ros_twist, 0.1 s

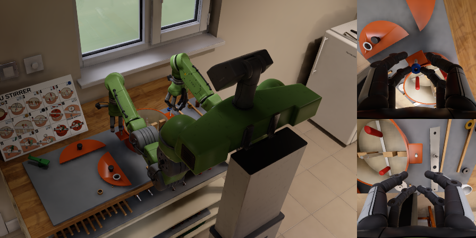R 553 -139 202, 0 0 -100, 0 -100 0, 34, tips 18 -25 147, 18 25 147, -18 8 146, -18 -8 146. L 613 156 164, 0 0 -100, 87 -50 0, 37, tips 18 27 147, 18 -26 147, -18 -17 147, -18 16 147. Base. Camera -587 737 1367, 60 -47 -65, -57 -82 7

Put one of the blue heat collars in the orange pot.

right_twist: {linear: {x: 0.000, y: 0.000, z: 0.000}, angular: {x: 0.00, y: 0.00, z: 0.00}}
right_gripper: {position: 0.033}
right_thumb: {thumb_x: 0.000, thumb_y: 0.000, thumb_z: 0.000}
right_index: {index_x: 0.000, index_y: 0.000, index_z: 0.000}
right_middle: {middle_x: 0.000, middle_y: 0.000, middle_z: 0.000}
right_ring: {ring_x: 0.000, ring_y: 0.000, ring_z: 0.000}
left_twist: {linear: {x: 0.006, y: 0.001, z: -0.075}, angular: {x: 0.00, y: 0.00, z: 0.00}}
left_gripper: {position: 0.037}
left_thumb: {thumb_x: 0.000, thumb_y: 0.000, thumb_z: 0.000}
left_index: {index_x: 0.000, index_y: 0.000, index_z: 0.000}
left_middle: {middle_x: 0.000, middle_y: 0.000, middle_z: 0.000}
left_ring: {ring_x: 0.000, ring_y: 0.000, ring_z: 0.000}
cmd_vel: {linear: {x: 0.000, y: 0.000}, angular: {z: 0.00}}
